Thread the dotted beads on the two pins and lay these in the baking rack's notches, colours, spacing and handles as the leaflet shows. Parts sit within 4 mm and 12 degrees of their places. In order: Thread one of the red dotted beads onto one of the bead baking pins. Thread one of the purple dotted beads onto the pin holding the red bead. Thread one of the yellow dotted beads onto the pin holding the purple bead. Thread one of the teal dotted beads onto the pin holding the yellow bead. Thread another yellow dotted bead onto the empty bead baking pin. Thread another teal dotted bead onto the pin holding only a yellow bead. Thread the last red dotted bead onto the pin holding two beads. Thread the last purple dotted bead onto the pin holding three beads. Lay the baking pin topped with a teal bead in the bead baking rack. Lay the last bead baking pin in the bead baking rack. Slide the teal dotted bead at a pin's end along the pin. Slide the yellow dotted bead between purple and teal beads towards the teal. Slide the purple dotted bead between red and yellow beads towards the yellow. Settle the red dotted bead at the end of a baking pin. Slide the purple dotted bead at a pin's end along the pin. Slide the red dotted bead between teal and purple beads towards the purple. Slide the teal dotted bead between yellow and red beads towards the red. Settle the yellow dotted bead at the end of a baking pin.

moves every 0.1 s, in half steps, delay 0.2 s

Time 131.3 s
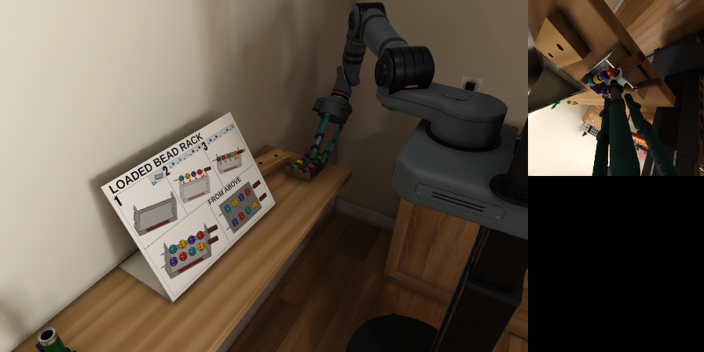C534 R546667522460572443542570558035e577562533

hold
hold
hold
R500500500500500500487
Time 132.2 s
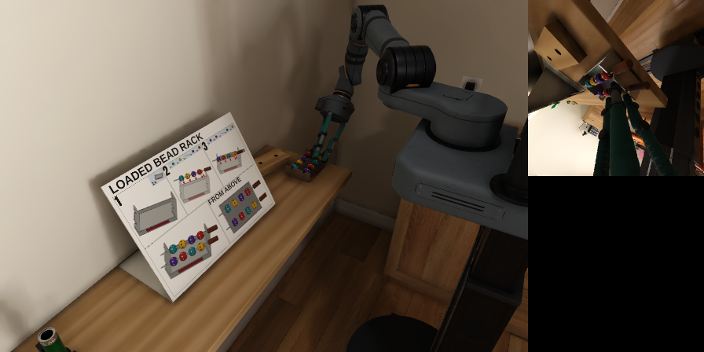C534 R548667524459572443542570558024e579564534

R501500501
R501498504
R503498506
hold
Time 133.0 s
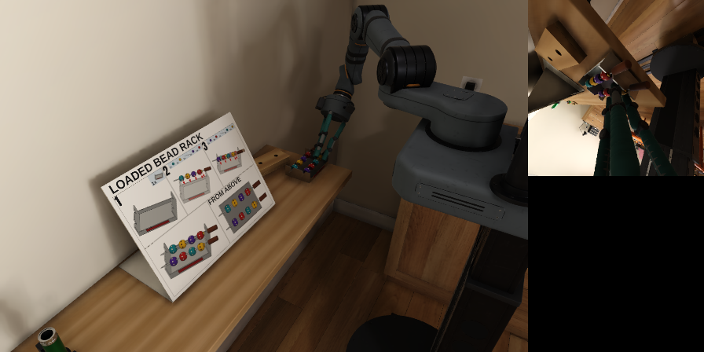C534 R548667525459572443542570558025e579564535

hold
hold
hold
hold
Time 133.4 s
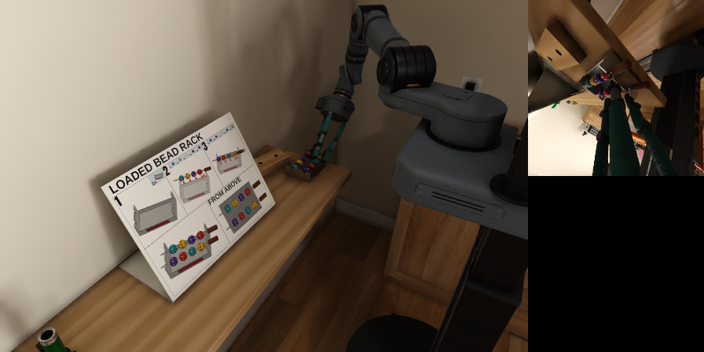C534 R548667525459572443542570558035e579564535

hold
R500490500
R501474499500500500540
R506452497500500500540
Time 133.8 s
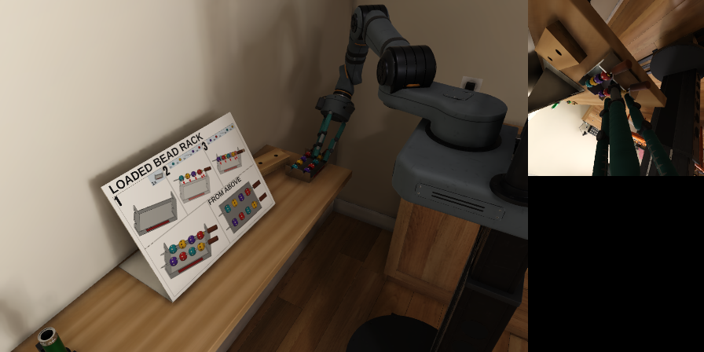C534 R548667525459572443542570558035e579564535

R510434493500500500540
R514424489500500500539
R517426486
R514444489
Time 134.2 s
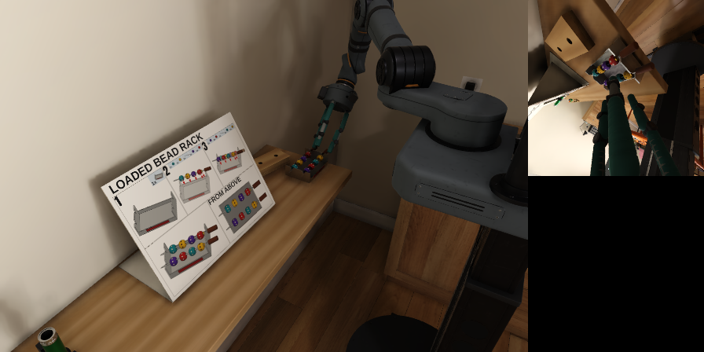C534 R549655524459572444542569559054e580554532

R509466492
R504486496
hold
hold
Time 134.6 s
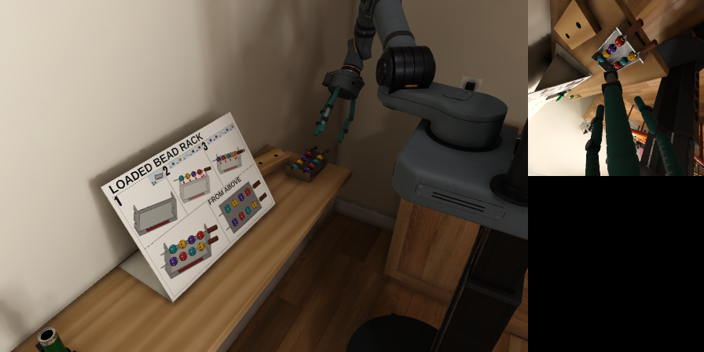C534 R552645522459572444542569559080e582543528

hold
hold
hold
hold
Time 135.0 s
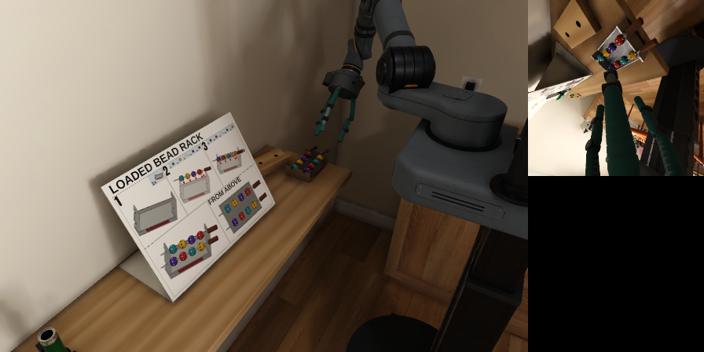C534 R552645522459572444542569558080e582543528

hold
hold
hold
hold
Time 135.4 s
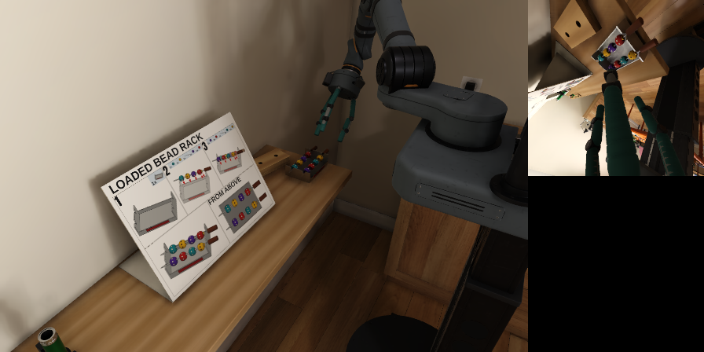C534 R552645522459572444542569558080e582543528

hold
hold
hold
hold
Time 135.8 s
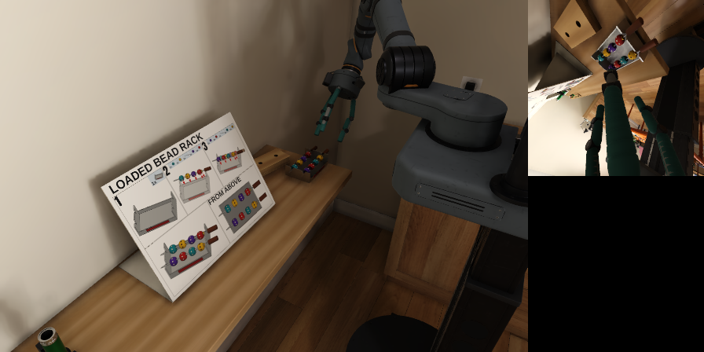C534 R552645522459572444542569558080e582543528

done
